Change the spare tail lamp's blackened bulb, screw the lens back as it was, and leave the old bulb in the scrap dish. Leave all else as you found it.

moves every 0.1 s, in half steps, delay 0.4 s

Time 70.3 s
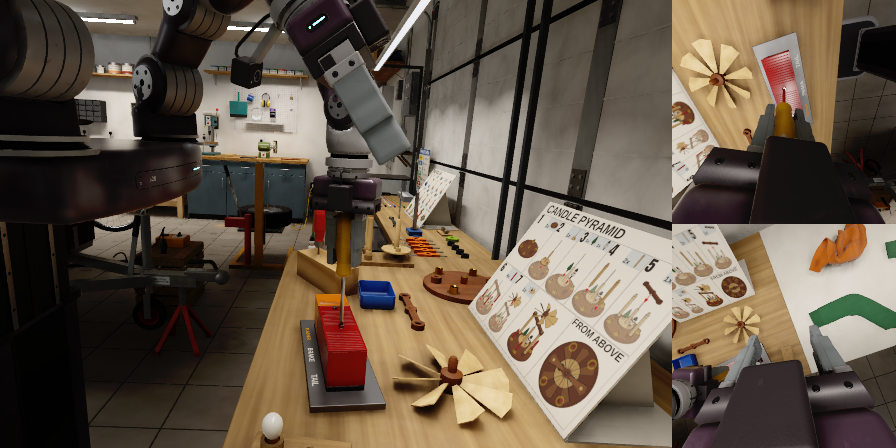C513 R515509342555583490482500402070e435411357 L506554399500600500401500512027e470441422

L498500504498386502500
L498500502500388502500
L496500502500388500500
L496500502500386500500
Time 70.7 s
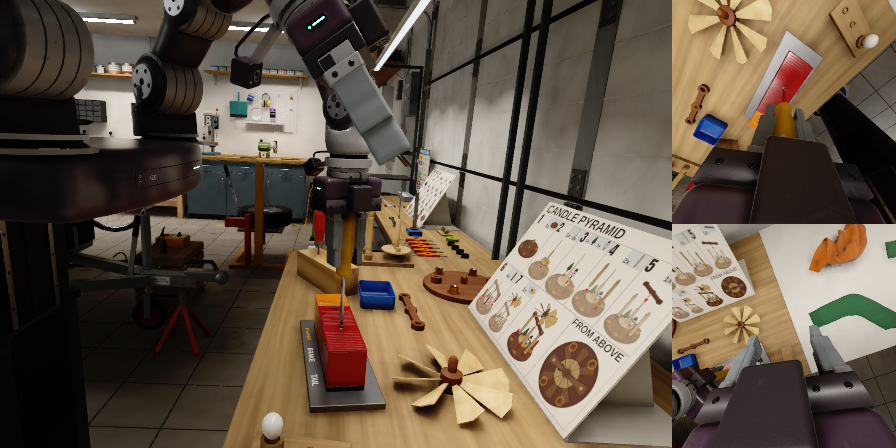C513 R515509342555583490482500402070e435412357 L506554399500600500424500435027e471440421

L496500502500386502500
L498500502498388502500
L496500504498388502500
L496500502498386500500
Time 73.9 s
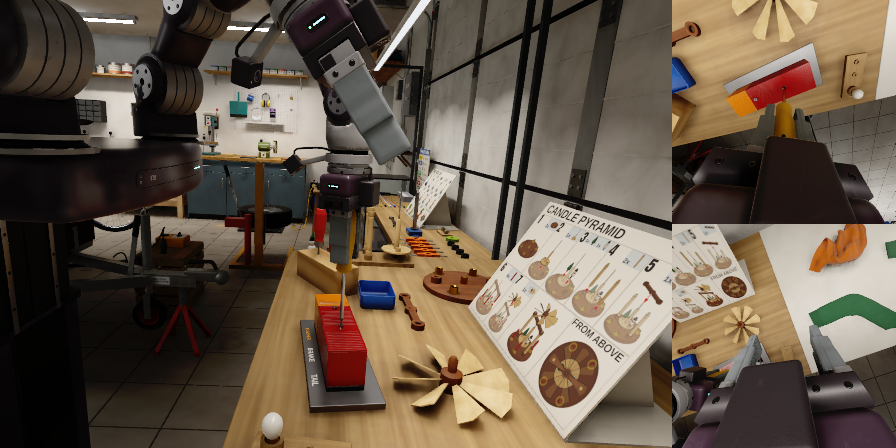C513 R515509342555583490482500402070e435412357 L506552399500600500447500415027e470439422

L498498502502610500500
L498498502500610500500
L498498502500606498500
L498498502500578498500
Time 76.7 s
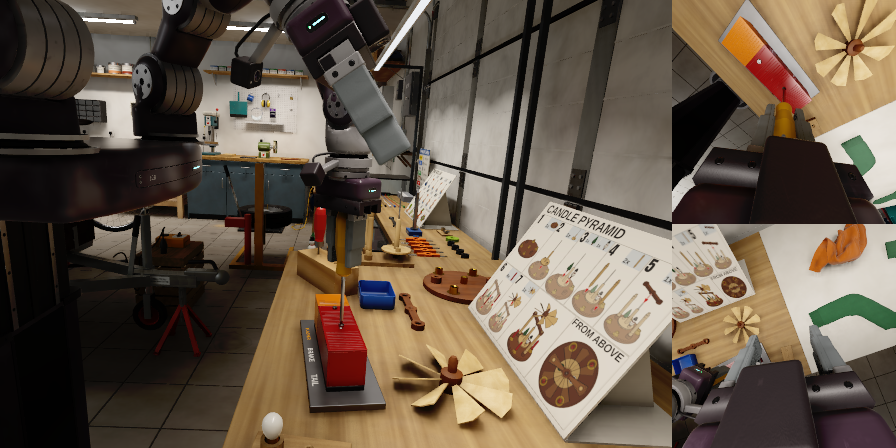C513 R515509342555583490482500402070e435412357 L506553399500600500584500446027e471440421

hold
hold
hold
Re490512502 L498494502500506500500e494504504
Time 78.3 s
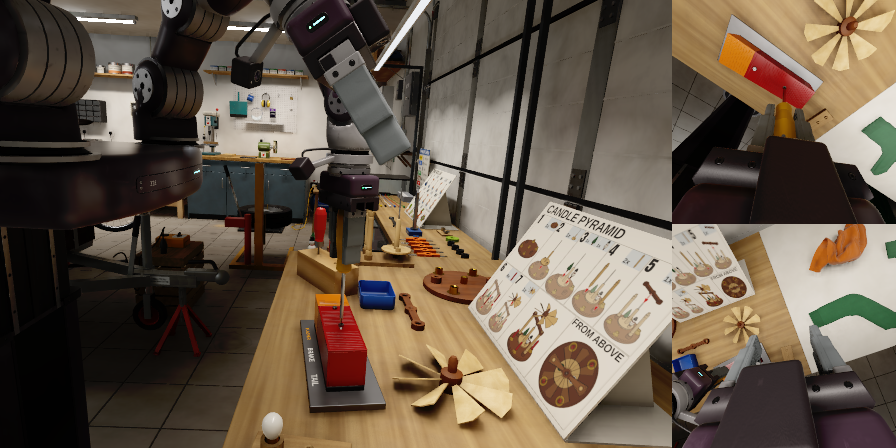C513 R515509342555583490482500402070e433413357 L506552399500600500532500405027e469440422

L498498502500612500500
L498498502502610498500
L498498502502610498500
L498498502500610498500
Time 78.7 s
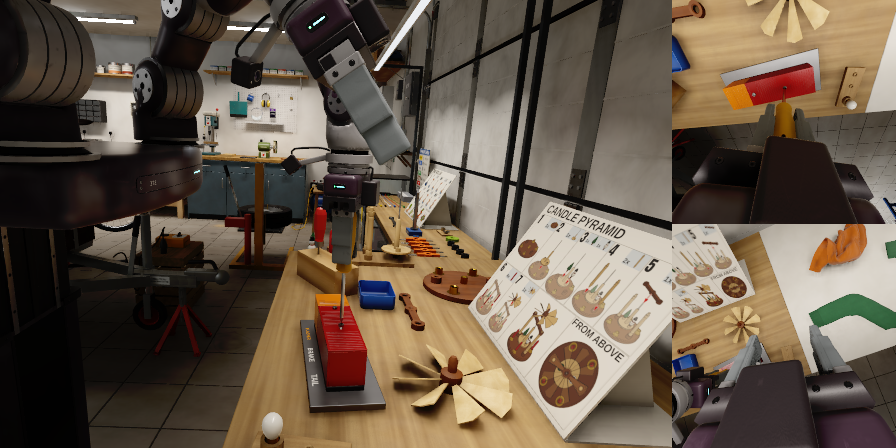C513 R515509342555583490482500402070e433413357 L506552399500600500462500408027e469440422

L498498502500610500500
L498498502502610500500
L498498500502612498500
L498498500500612498500
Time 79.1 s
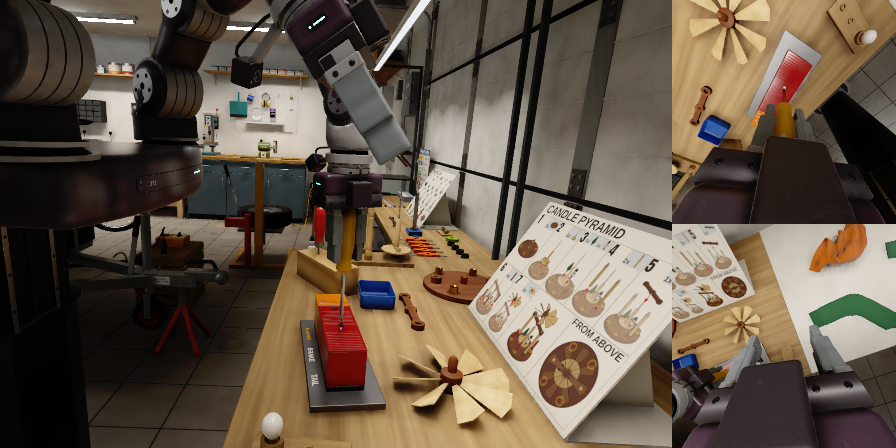C513 R515509342555583490482500402070e433413357 L506552399500600500406500465027e469440422

L496498502500610498500
L498498502500610498500
L498498502500604500500
L498498502500576500500
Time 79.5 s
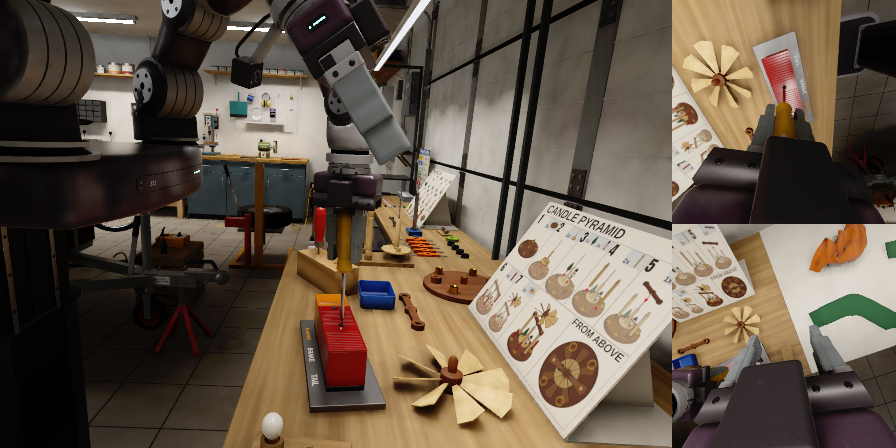C513 R515509342555583490482500402070e433413357 L506552399500600500410500544027e469440422

L498500502500546498500
L498504502500534498500
L498508500500530500500
L498506500500510500500
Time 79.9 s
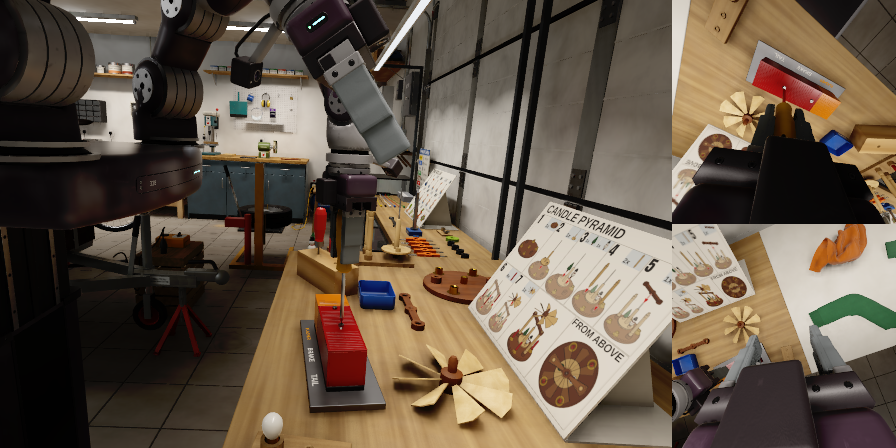C513 R515509342555583490482500402070e433413357 L506552399500600500471500596027e469440423

L498502502500482500500
L498502502500440500500
L498502502500406500500
L498502502498390500500
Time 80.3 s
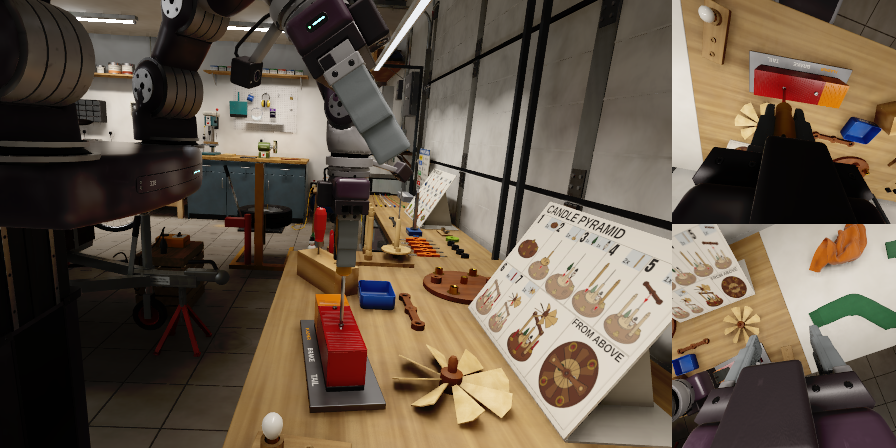C513 R515509342555583490482500402070e433413357 L506553399500600500489500599027e470441422

L498502502498388500500
L498502502498388502500
L498502502500386502500
L498502502500386502500
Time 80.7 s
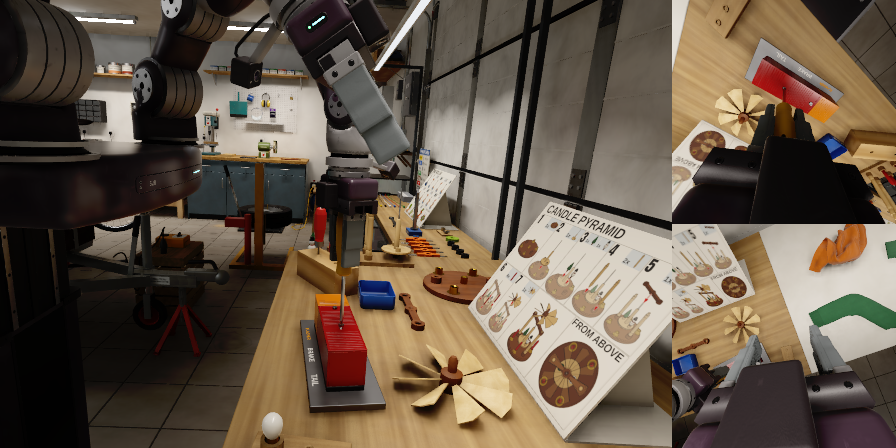C513 R515509342555583490482500402070e433413357 L506553399500600500436500577027e470441422

L498502502500388500500
L498502502500388500500
L498502504498386500500
L498502504498386502500
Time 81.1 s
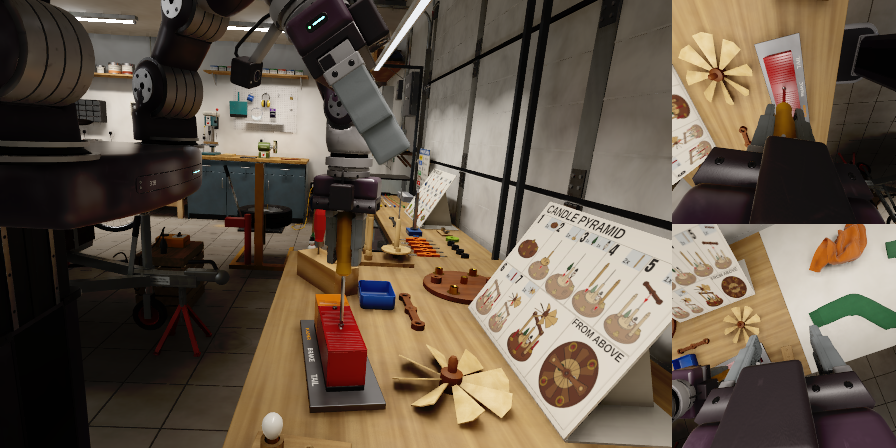C513 R515509342555583490482500402070e433413357 L506553399500600500400500506027e470441422

L498502502498386502500
L498502502500386502500
L496502502500388500500
L496502502498388500500
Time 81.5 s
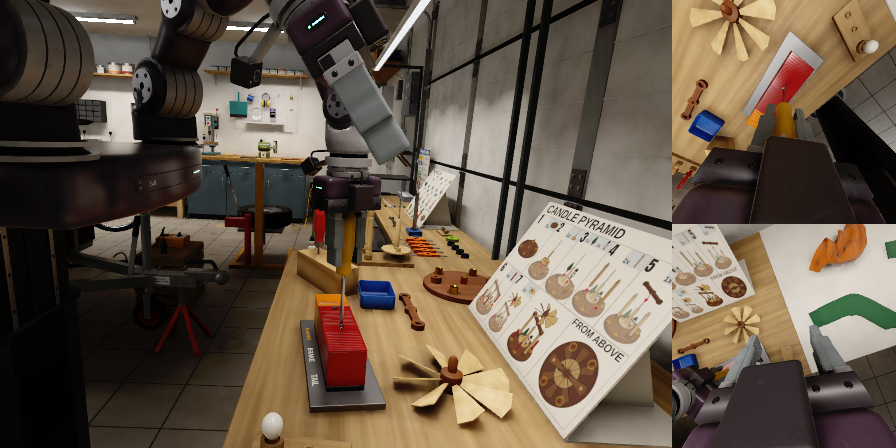C513 R515509342555583490482500402070e433413357 L506553399500600500428500431027e470441422

L496502502498386500500
L498502502498386502500
L498502502498388502500
L498502502498388502500
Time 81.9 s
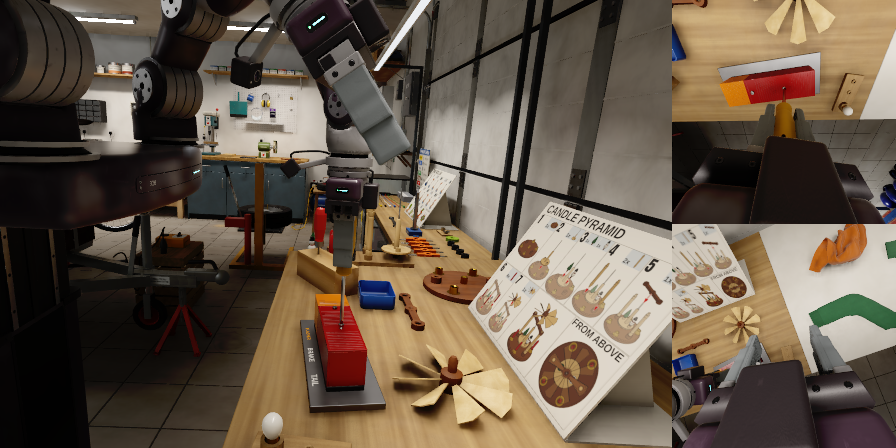C513 R515509342555583490482500402070e433413357 L506553399501600500501500400027e469441422

L496502502498386500500
L496502502500386500500
L496502502500386502500
L498502502498386502500
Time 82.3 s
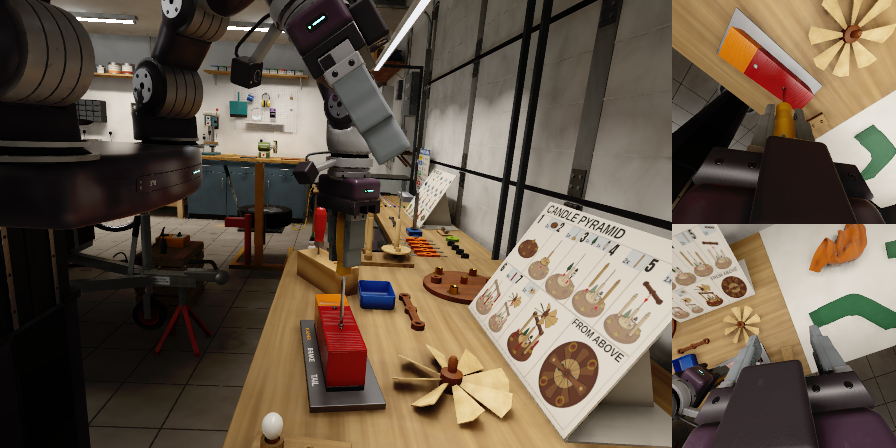C513 R515509342555583490482500402070e433413357 L507553399500600500574500432027e470441422

L498502502498388500500
L496502502498388500500
L496502502498394500500
L498502502500432502500
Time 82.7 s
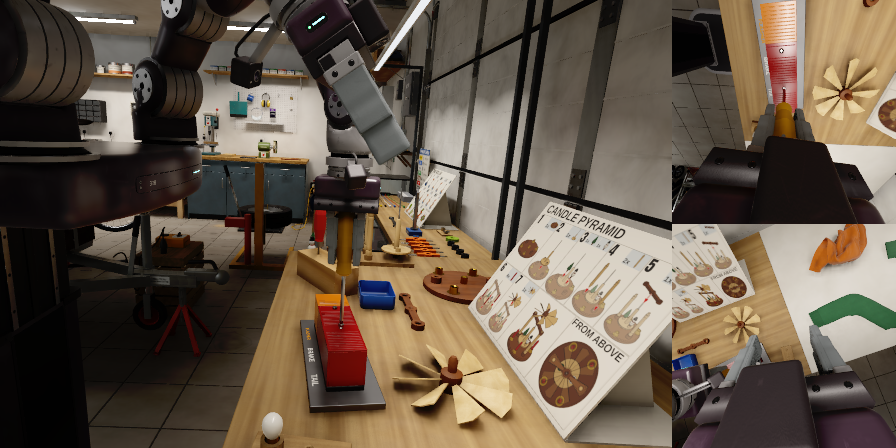C513 R515509342555583490482500402070e433413357 L506553399500600500600500508027e470441422

L498502502500474502500
L496502502500494500500
L496502502
hold
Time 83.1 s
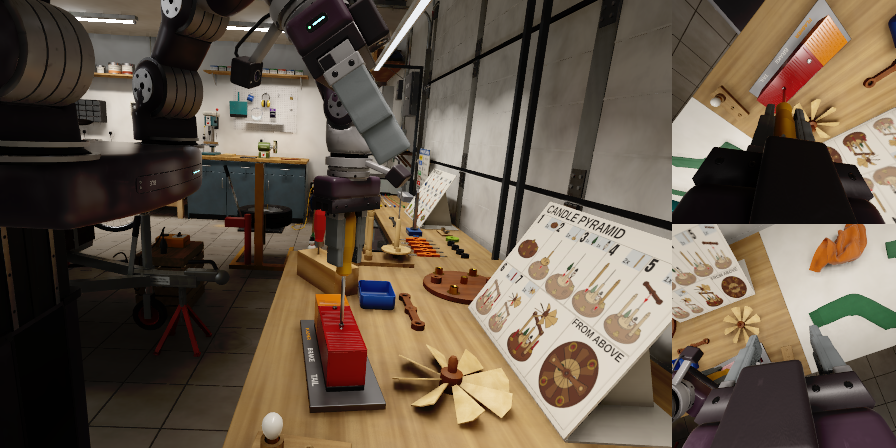C513 R515509342555583490482500402070e433413357 L506553399500600500574500567027e470441422

L498500502
L498496502500504500500
L498490502500516500500
L498490500500554500500
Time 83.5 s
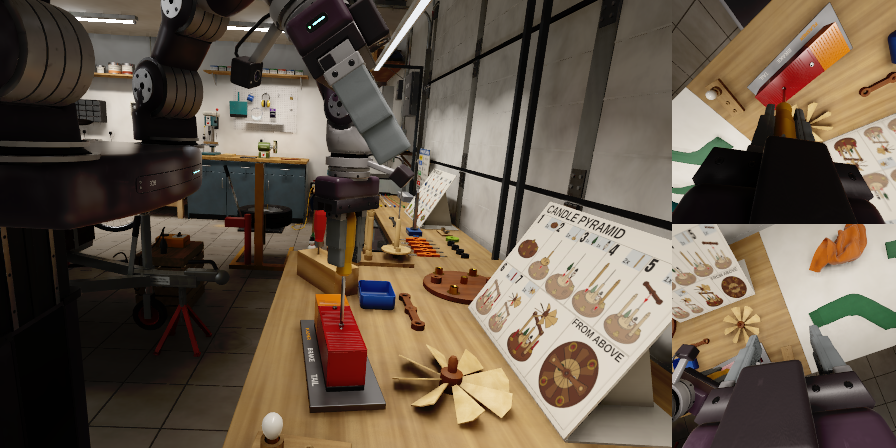C513 R515509342555583490482500402070e433413357 L506553399500600500571500571027e470441422

L496494502500590500500
L496496502500608498500
L498498502500612498500
L498498500502614500500
L498498500502608500500
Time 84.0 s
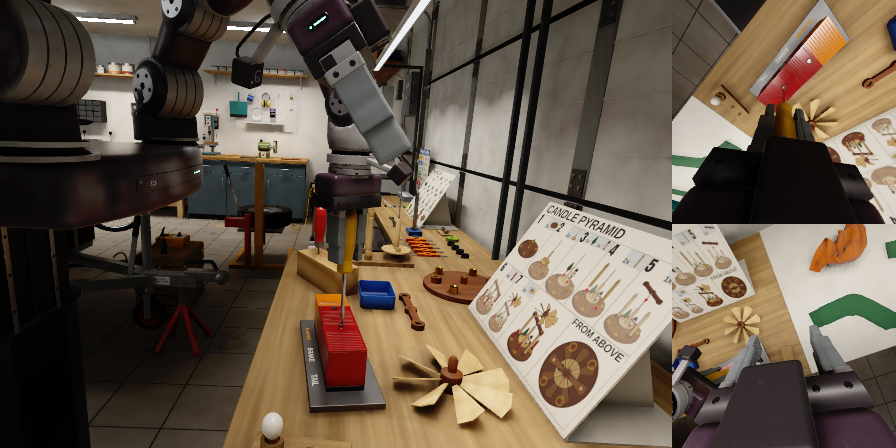C513 R515509342555583490482500402070e433413357 L507552399499600500587500549027e469441423

L498498502500588500500
L498500502500566498500
L498504502500550498500
L496508502500536500500
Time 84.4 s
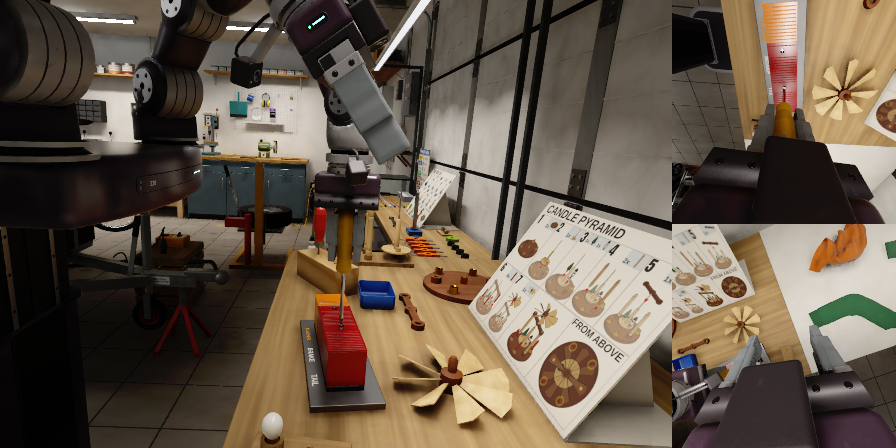C513 R515509342555583490482500402070e433413357 L506552399499600501595501469027e469441422

L498506502500504500500
L498502502500470500500
L498502502500430500500
L498502502498402500500
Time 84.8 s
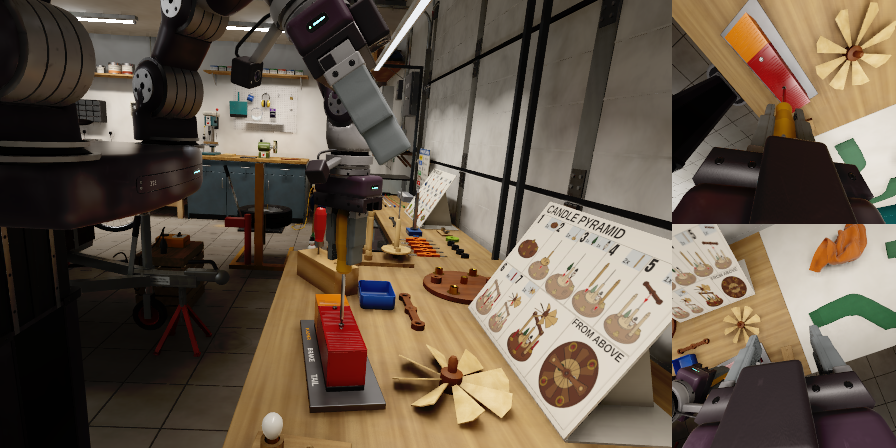C513 R515509342555583490482500402070e433413357 L506553399500600500571500429027e469441422

L498502502498388500500
L498502502498392502500
L498502502500430500500
L496502502500472500500
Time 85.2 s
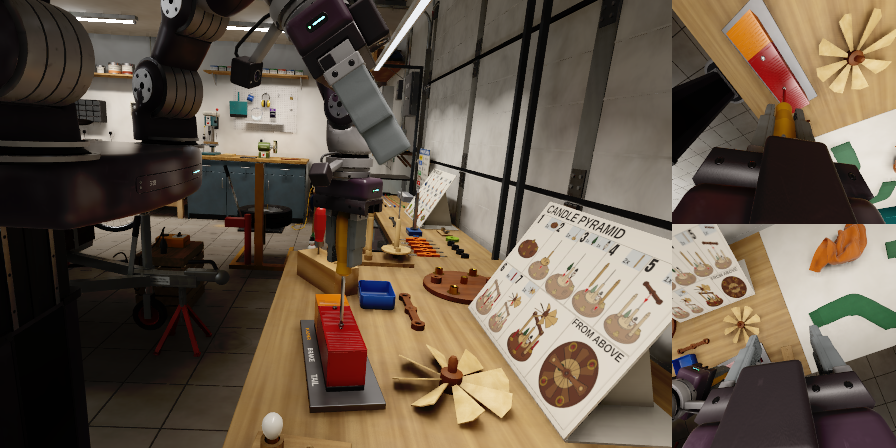C513 R515509342555583490482500402070e433413357 L506553399500600501584500446027e470441422

hold
hold
L498494502500508500500
L498486502500518500500
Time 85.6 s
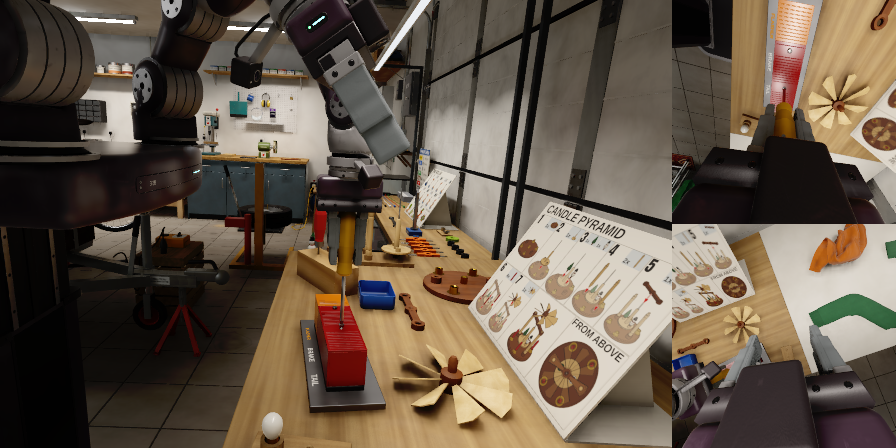C513 R515509342555583490482500402070e433413357 L507553399500600500599500513027e470441422

L498466504500530500500
L496454508500544500500
L496464512500570500500
L494484516502594500500
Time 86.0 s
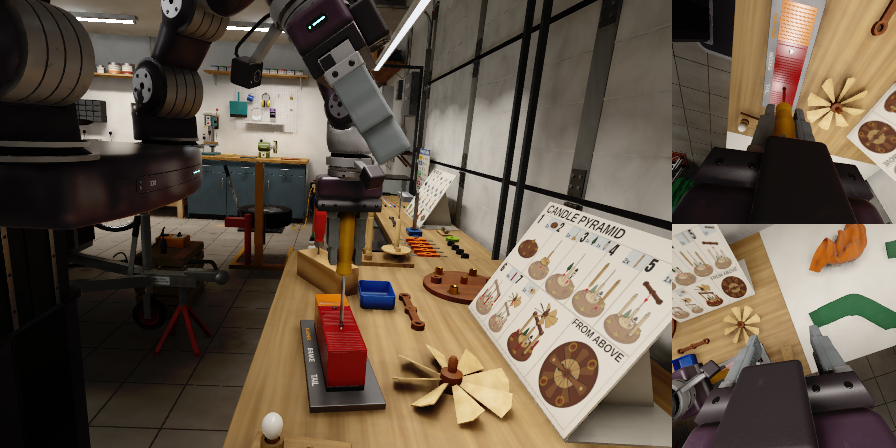C513 R515509342555583490482500402070e433413357 L507553399500600500600500510027e469441423

L496496516502608498500
L498498516500610498500
L498496518500610500500
L496496518502612500500
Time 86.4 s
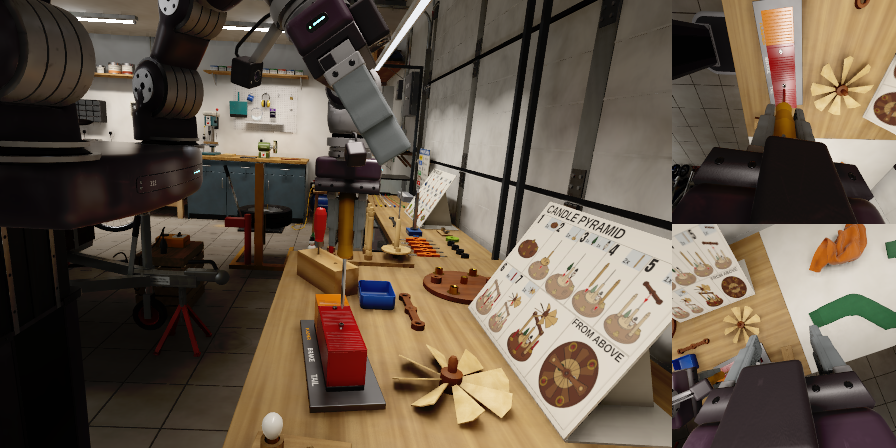C513 R515509342555583490482500402070e433413357 L506546401500600500595500468027e467436425

L494498518502612498500
L494498518502610498500
L496496516502610500500
L496496516502610500500
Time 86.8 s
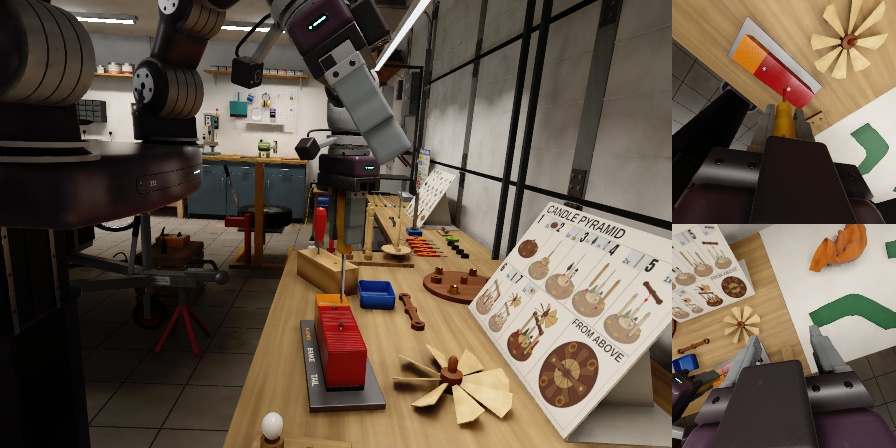C513 R515509342555583490482500402070e433413357 L506546404500600500542500409027e466435427

L496498518502612500500
L496498518500612498500
L496496516500610498500
L496496516502610498500
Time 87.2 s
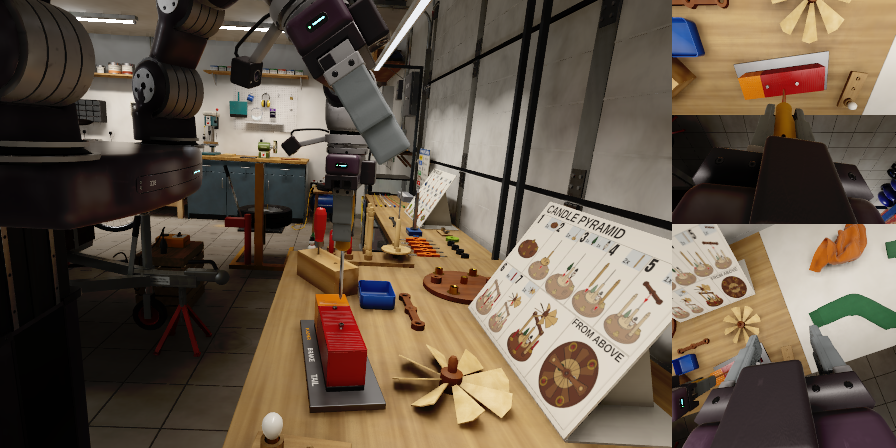C513 R515509342555583490482500402070e433413357 L506545408500600500463500407027e466434429

L496496518502612500500
L496496518502612500500
L496496516502610498500
L496498516502610498500
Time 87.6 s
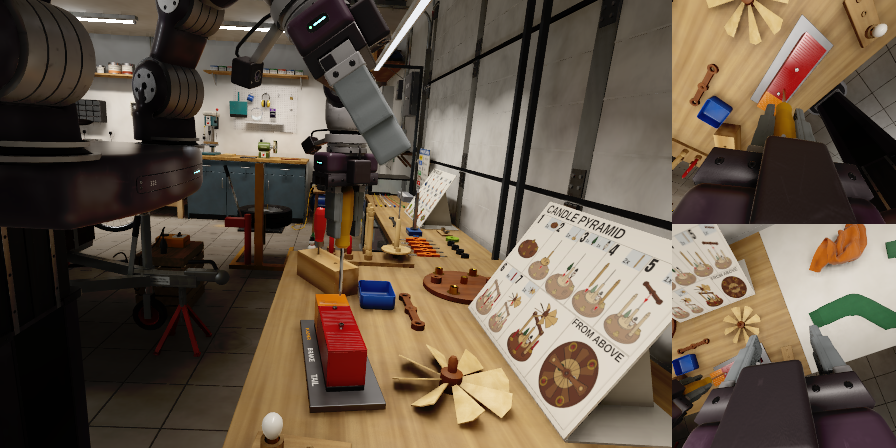C513 R515509342555583490482500402070e433413357 L506545411500600500411500455027e466434430

L496496516500610500500
L494498518500610500500
L494504516500608498500
L492512514502596498500
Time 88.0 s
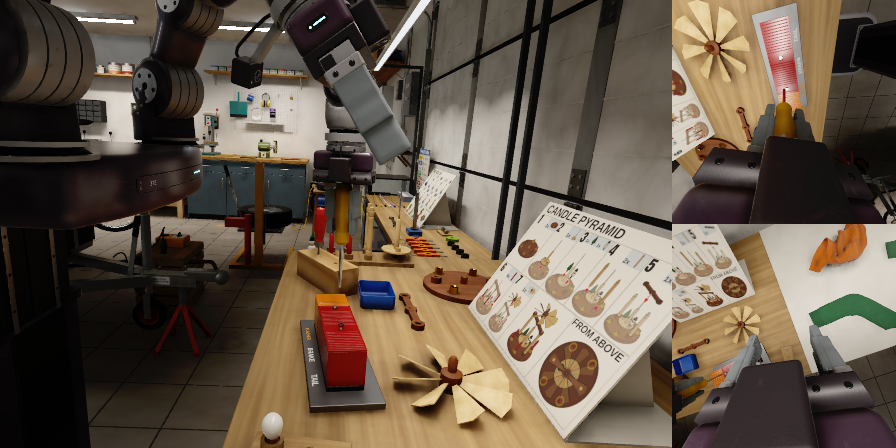C513 R515509342555583490482500402070e433413357 L505545415500600500410500544027e466433433

L490518508502560500500
L490522500500524500500
L494516498
hold
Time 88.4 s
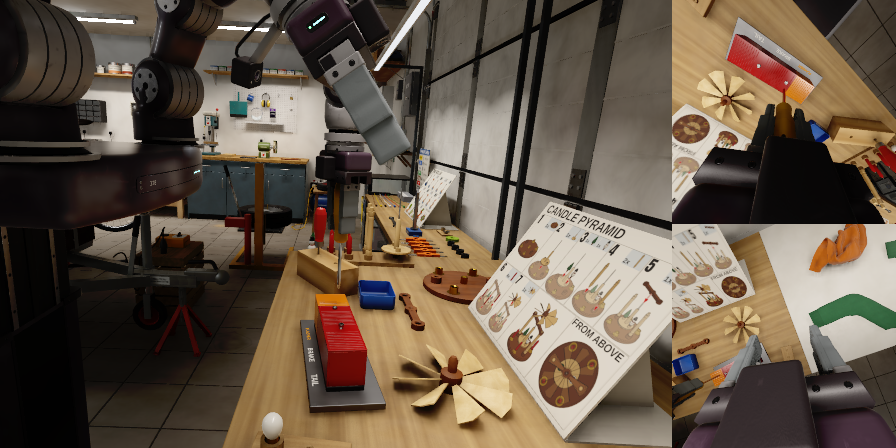C513 R515509342555583490482500402070e433413357 L505546418500600500468500595027e466433434

L496500500
hold
hold
L498498502
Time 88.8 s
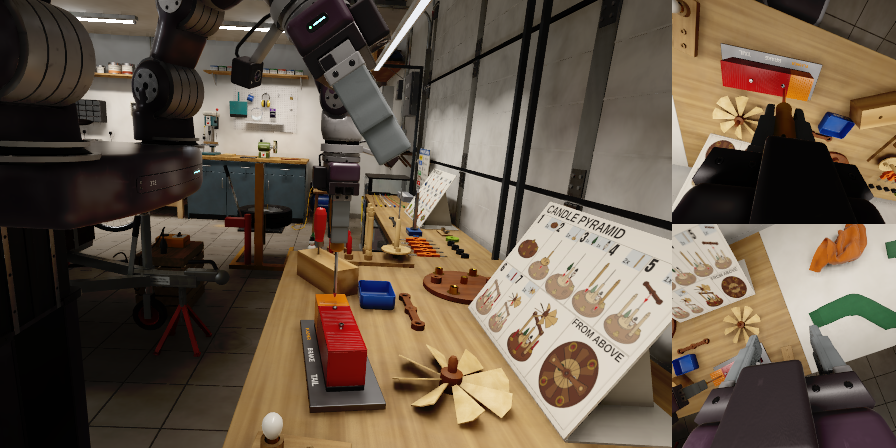C513 R515509342555583490482500402070e433413357 L503550418500600500486500599027e467435433

hold
hold
L500510500
L500520498
L498522498
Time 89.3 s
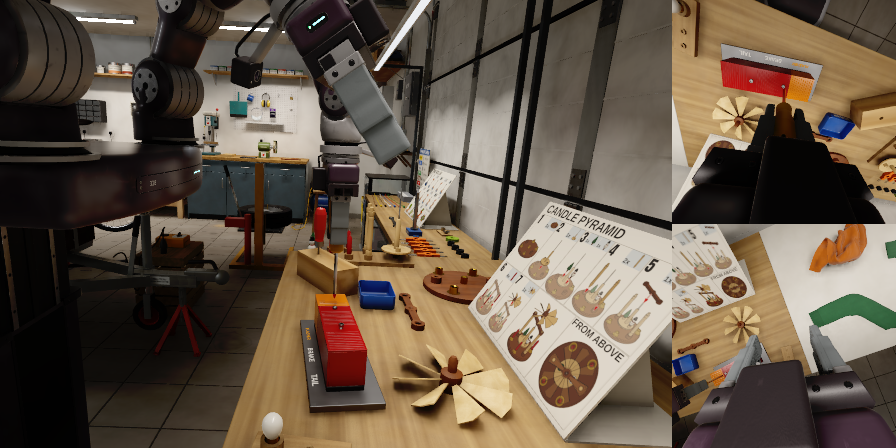C513 R515509342555583490482500402070e433413357 L503550418500600500486500599027e467435433

L498518500500498500500
L498510500500488500500
L498504502500472498500
L498504502500438500500
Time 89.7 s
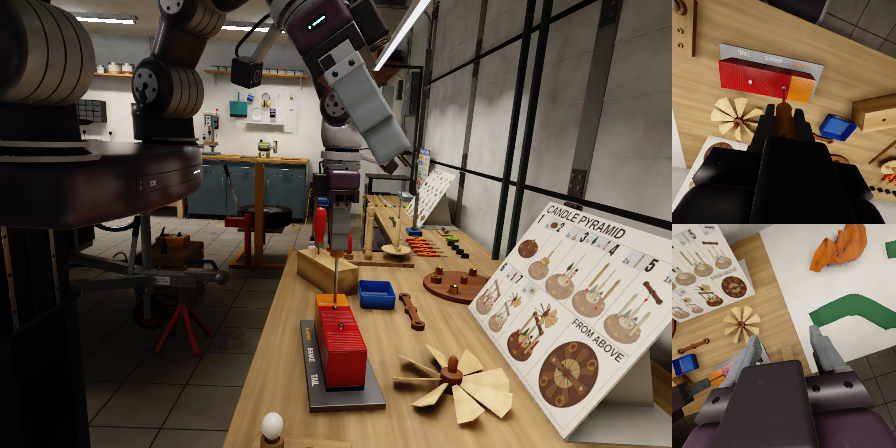C513 R515509342555583490482500402070e433413357 L504553418500600500486500599027e469437432

L498504502498404500500
L500504502498388500500
L500504502498386500500
L500504502500386500500
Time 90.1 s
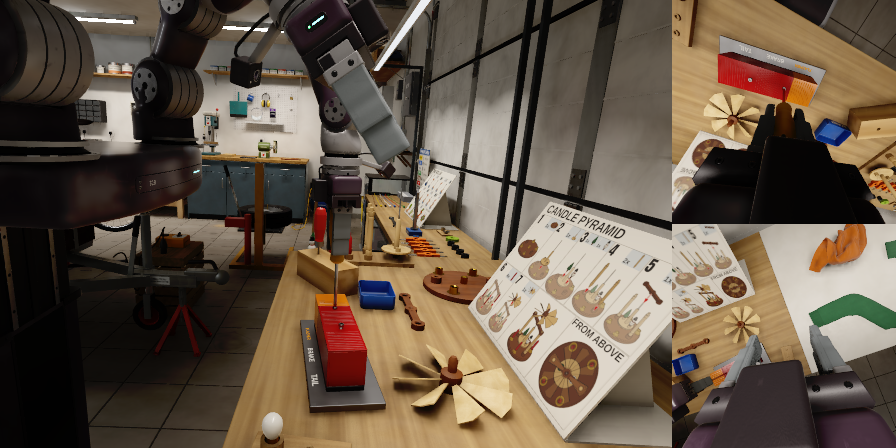C513 R515509342555583490482500402070e433413357 L504554417500600500463500593027e470438432

L500504502500386500500
L500504504498386500500
L500504504498386500500
L500504504500386500500
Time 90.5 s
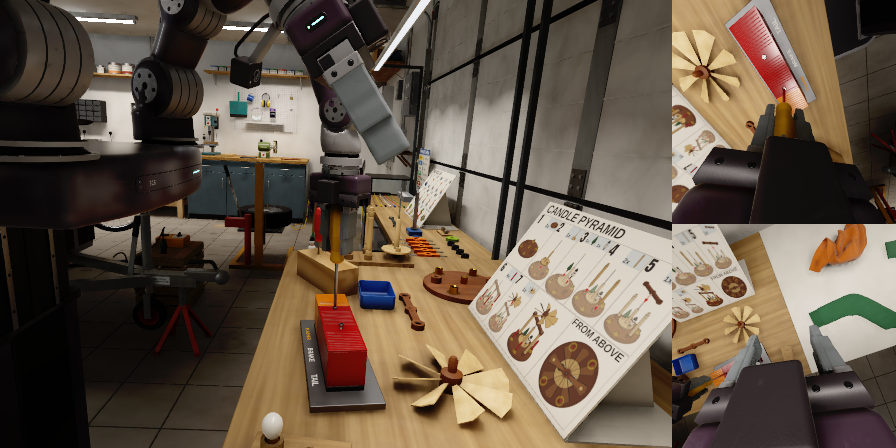C513 R515509342555583490482500402070e433413357 L504554417500600500407500536027e470438432

L500504504500386500500
L498504504500386500500
L498504504500386500500
L498504504500386500500
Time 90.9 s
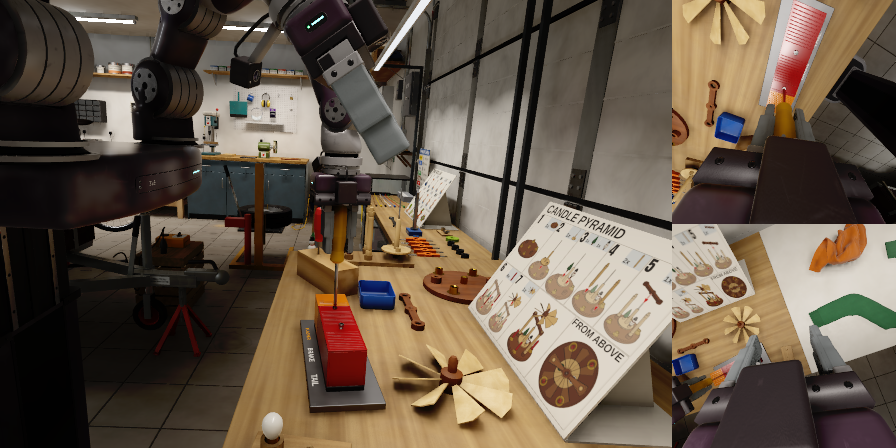C513 R515509342555583490482500402070e433413357 L504554417500600500410500456027e470438432

L498504504500386500500
L498504504500386500500
L498504504500384500500
L496504504500384502500
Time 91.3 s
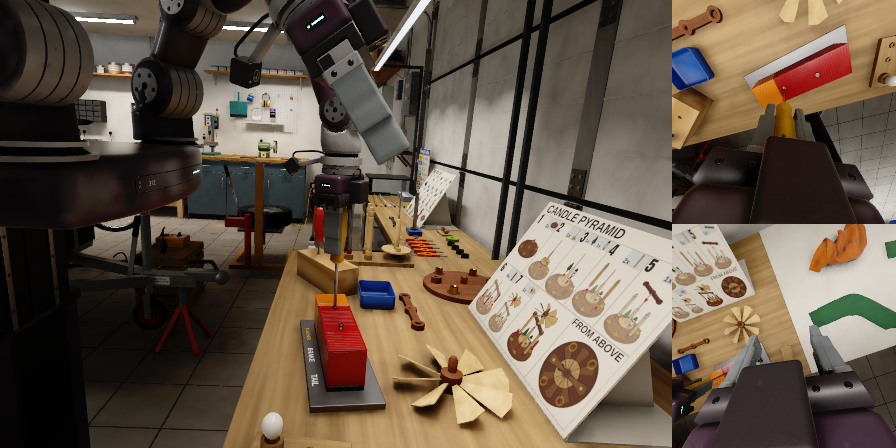C513 R515509342555583490482500402070e433413357 L504554418500600500473500404027e470438432

L496504504500386502500
L496504504500386500500
L496504504500386500500
L496504502500386502500
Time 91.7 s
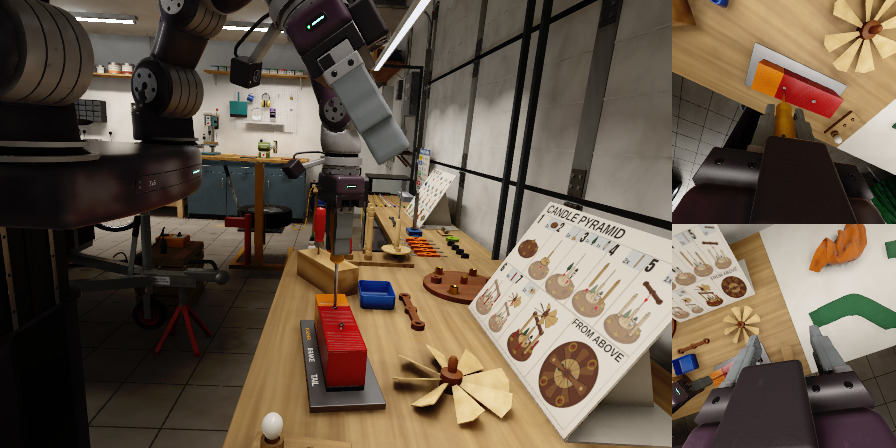C513 R515509342555583490482500402070e433413357 L504554418500600500544500410027e470438432

L496504502500386502500
L496504502498386502500
L496504502498386500500
L496504502500384502500
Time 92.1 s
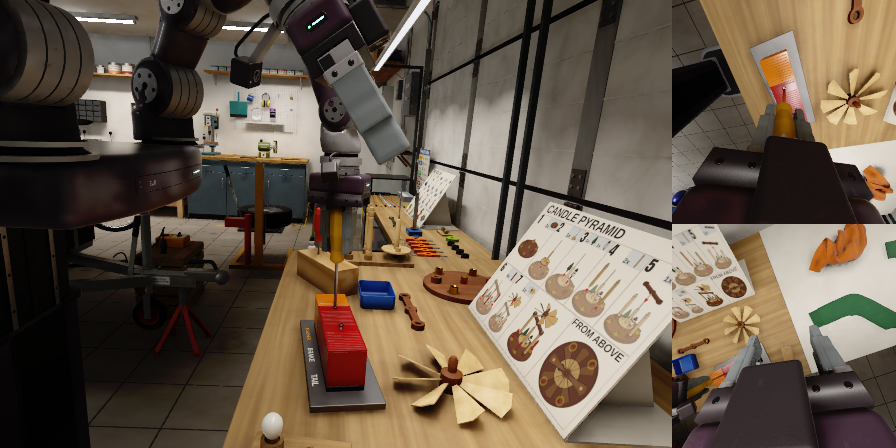C513 R515509342555583490482500402070e433413357 L504554418500600500598500482027e470438432

L498504502500392502500
L496504502500432500500
L496504502500474500500
hold
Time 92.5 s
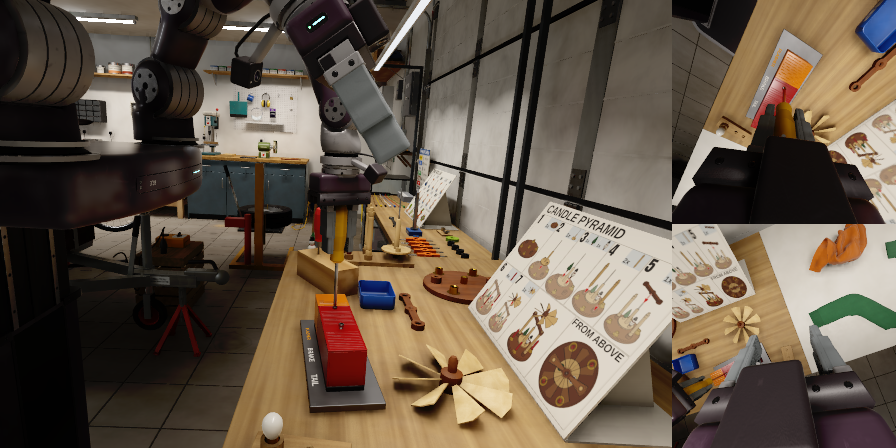C513 R515509342555583490482500402070e433413357 L504554418500600500579500561027e469438432

hold
L498498502500506500500
L498492502500518500500
L498490502500552500500
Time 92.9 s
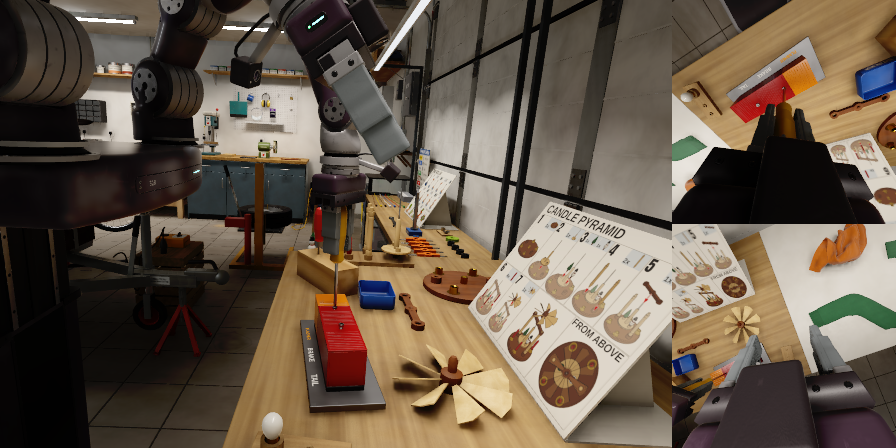C513 R515509342555583490482500402070e433413357 L504554418500600500557500582027e469438432

L496494502502588500500
L496498502502606500500
L498498500500610500500
L500498500500610500500
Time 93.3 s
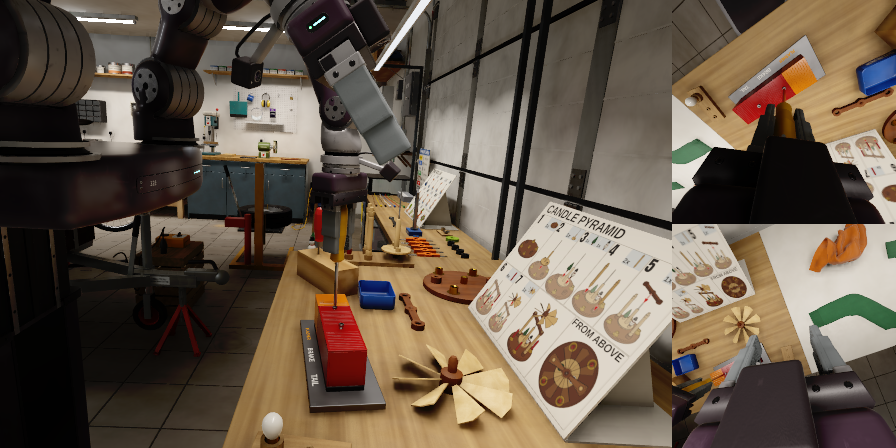C513 R515509342555583490482500402070e433413357 L504553418500600500566500576027e469437432

L498498502500610498500
L498498502500610498500
L498498502500610500500
L498498502502610500500
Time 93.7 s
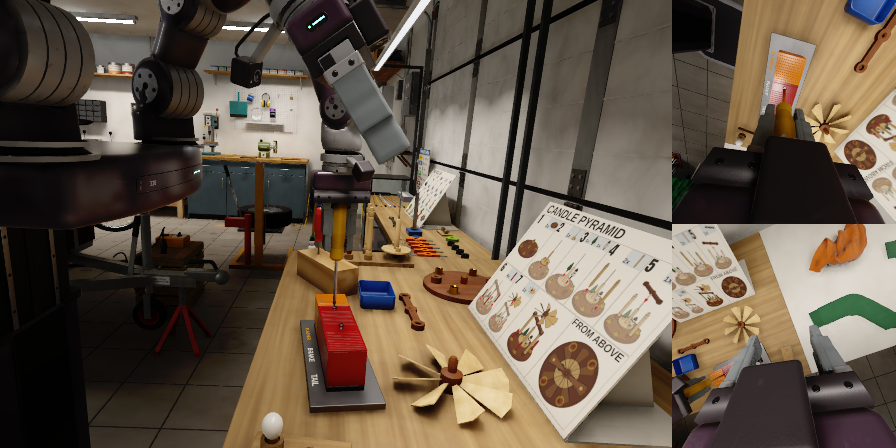C513 R515509342555583490482500402070e433413357 L504553418499600500600501498027e469437432

L498498502502610498500
L498498502502612498500
L498498500502612500500
L498498500502610500500
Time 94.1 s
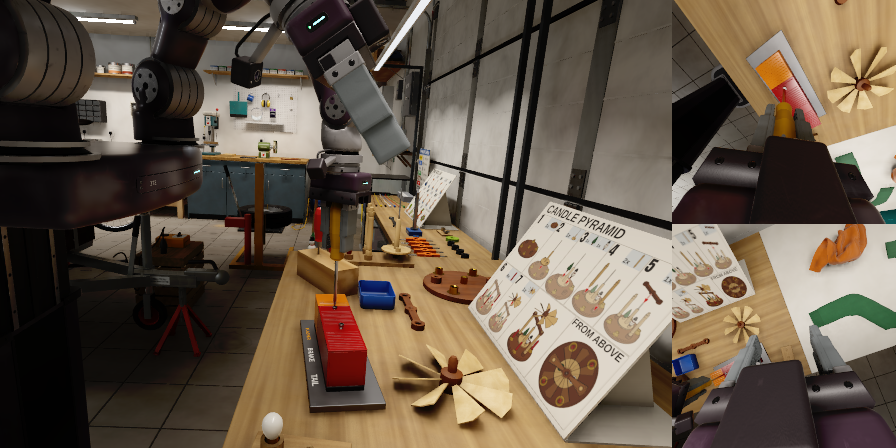C513 R515509342555583490482500402070e433413357 L504553418500600500567500426027e469437432

L498498502500610500500
L498498502500610500500
L498498500502610500500
L498498500502612498500
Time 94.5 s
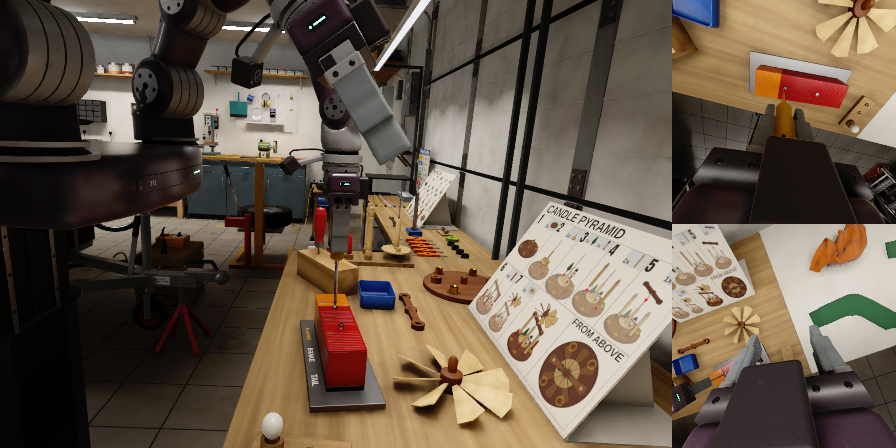C513 R515509342555583490482500402070e433413357 L504553418500600501492501400027e469437432

L498498500500612498500
L498498500500610500500
L498498500502610500500
L498498502502610498500
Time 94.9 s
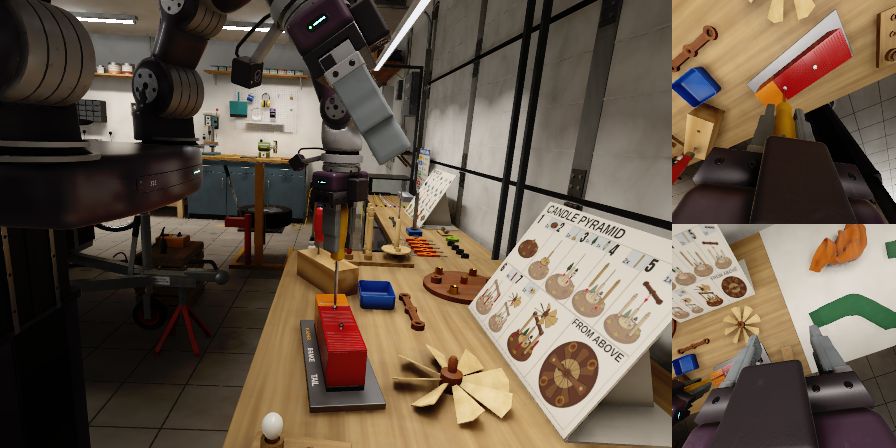C513 R515509342555583490482500402070e433413357 L504553418500600501429500430027e469437432

L498498502500604498500
L498498500500576500500
L498498500500546500500
L498504500500534498500
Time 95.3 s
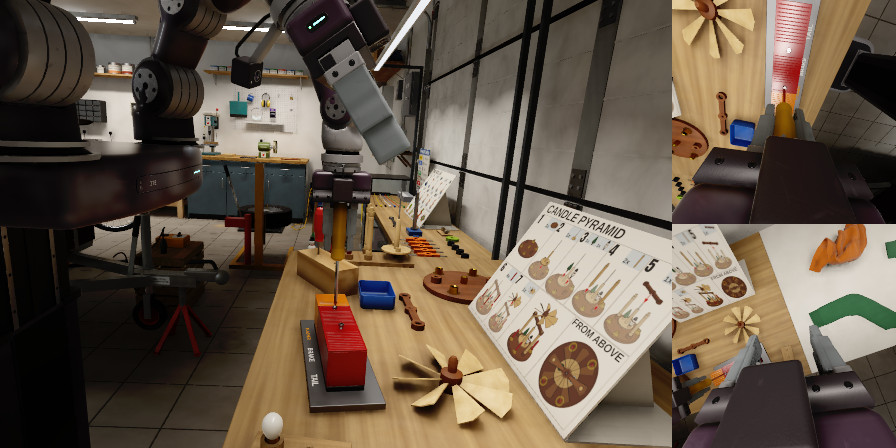C513 R515509342555583490482500402070e433413357 L504553418500600500401500515027e469437432

L498510502500528498500
L498508502500500500500
L500504502500464498500
L500504502500426500500
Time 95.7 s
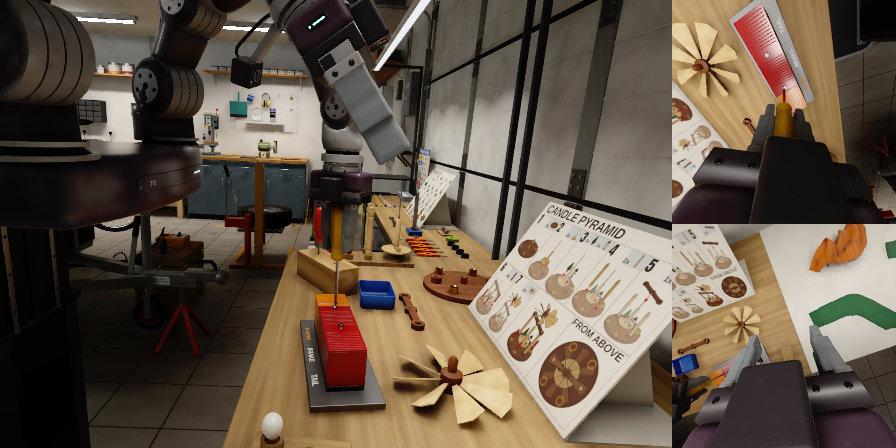C513 R515509342555583490482500402070e433413357 L504554418500600500416500555027e469437432

L500504502500400500500
L500504502498388500500
L500504504498384500500
L500504504500384500500
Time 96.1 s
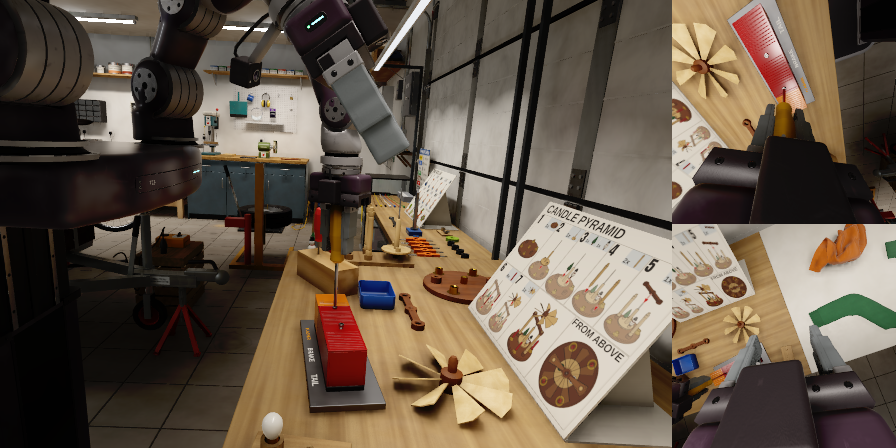C513 R515509342555583490482500402070e433413357 L504554417500600500407500536027e470438432

L498504502500384500500
L498504502500384500500
L498504504500384500500
L498504504500386500500
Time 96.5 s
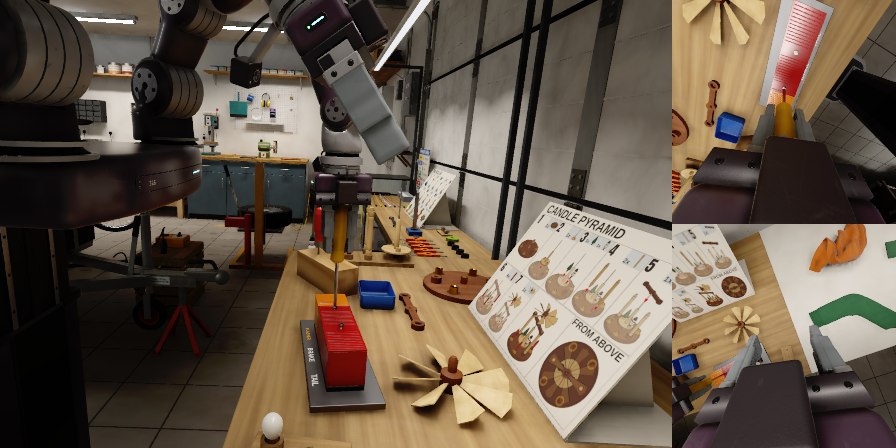C513 R515509342555583490482500402070e433413357 L504554418500600499410499456027e470438432

L498504504500386500500
L498504504500384500500
L498504504500384500500
L498504504500384500500
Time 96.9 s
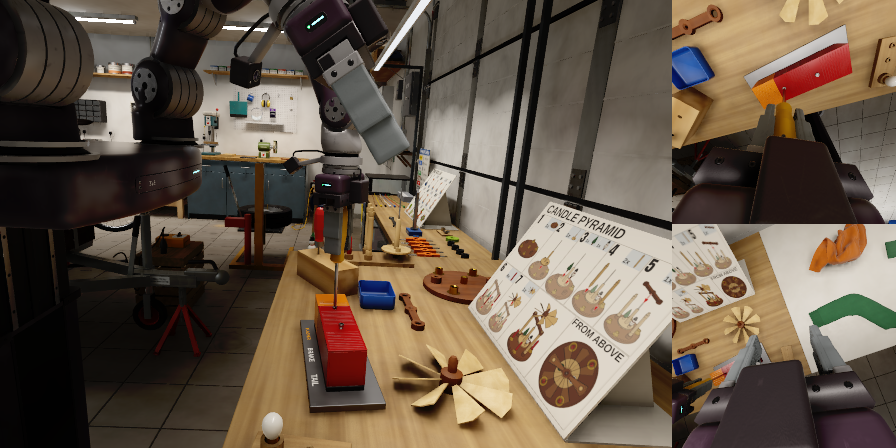C513 R515509342555583490482500402070e433413357 L504554418500600500473500404027e470438432

L498504504500384500500
L496504504500384500500
L496504502500384500500
L498504502500386500500
